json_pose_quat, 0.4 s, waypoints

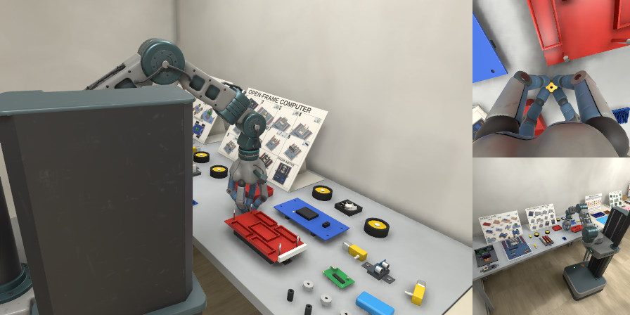R 185 -415 19, -1 -3 -100, 76 65 -2, 15, tips 0 -17 157, 17 0 157, 0 17 157, -17 0 157. Base. Camera -610 45 558, 82 -43 -39, -44 -89 5
{"arm": {"position": [0.185, -0.415, 0.019], "rotation": [0.002, 0.420, 0.908, -0.014], "gripper": 0.015, "thumb": [0.000, -0.017, 0.157], "index": [0.017, 0.000, 0.157], "middle": [0.000, 0.017, 0.157], "ring": [-0.017, 0.000, 0.157]}, "base": [0.000, 0.000, 0.000]}

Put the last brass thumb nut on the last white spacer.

{"arm": {"position": [0.185, -0.415, 0.034], "gripper": 0.000, "thumb": [0.000, 0.001, 0.148], "index": [-0.007, 0.000, 0.142], "middle": [0.000, -0.009, 0.141], "ring": [0.009, 0.000, 0.141]}}
